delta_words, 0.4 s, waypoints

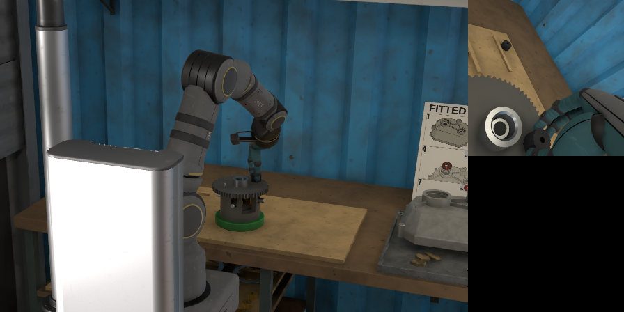R 65 631 1781, 1 100 2, -10 -2 99, 18, tips 12 24 104, 20 54 105, 6 55 105. Base. Camera 760, 1 31 95, 100 -2 0

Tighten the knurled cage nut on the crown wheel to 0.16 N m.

R left 1 away 1 tipaway 0 open 3t500499500i500501500m500502500 B500500500
